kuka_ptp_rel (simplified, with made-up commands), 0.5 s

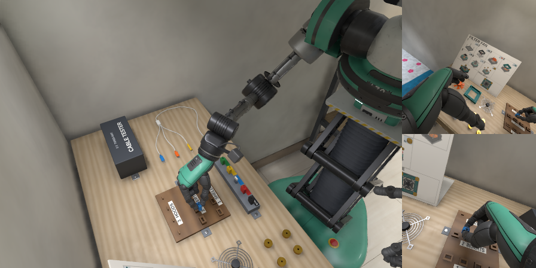R joints 41 19 -25 92 19 -74 48, 631 -134 72, 10 32 -94, 96 -28 1, 0, tips 15 36 124, 17 56 125, 6 44 64, -10 41 57, -21 41 52. L joints 21 33 6 143 37 -90 85, 471 193 283, 45 -67 -60, -81 -59 4, 96, tips 15 12 123, 21 -106 124, 4 -106 125, -13 -107 122, -28 -104 102. Torso joints 241. Base. Camera 847 171 737, -42 -55 -73, -78 63 -2

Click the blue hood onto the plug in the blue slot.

R: PTP_REL {A1 -17.60, A2 8.80, A3 3.32, A4 25.86, A5 -0.75, A6 -5.83, A7 6.83}
R: SET_middle({middle_x 0.0, middle_y 1.1, middle_z -0.5})
R: SET_ring({ring_x 0.0, ring_y 2.4, ring_z -1.7})
L: PTP_REL {A1 0.06, A2 0.01, A3 -0.02, A4 0.01, A5 0.01, A6 -0.04, A7 0.03}
